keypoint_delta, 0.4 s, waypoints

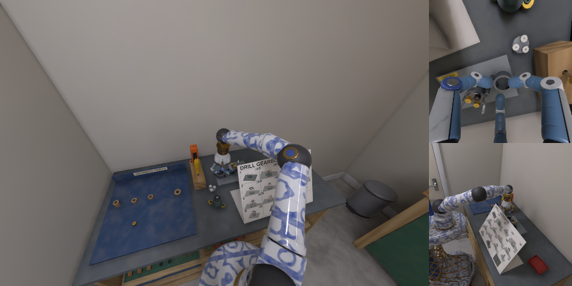R 43 646 568, -1 100 0, -84 -1 54, 29, tips 0 -22 133, 20 12 133, -20 11 133. Base. Camera 753, 0 61 79, 100 0 0

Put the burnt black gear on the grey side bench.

R571486572501500515502501486t500502500i497498500m503499500 B500500500
